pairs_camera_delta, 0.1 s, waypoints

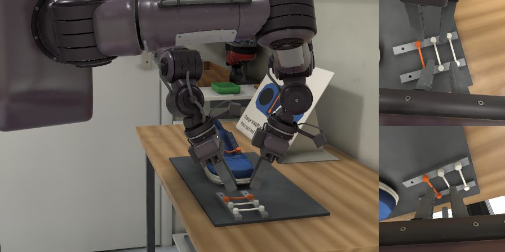R 148 123 1126, -37 89 27, -10 25 -96, 24. L 91 126 1112, 48 86 18, -9 25 -96, 24. Base. Camera 474, 1 -97 -25

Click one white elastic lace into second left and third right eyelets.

R: position x=+0 y=+14 z=+4 rotation rx=-0.4 ry=+0.3 rz=-0.2 | L: position x=+0 y=+13 z=+3 rotation rx=-0.1 ry=+0.1 rz=-0.2 | base forward=+0 left=+0 turn_left=+0.0
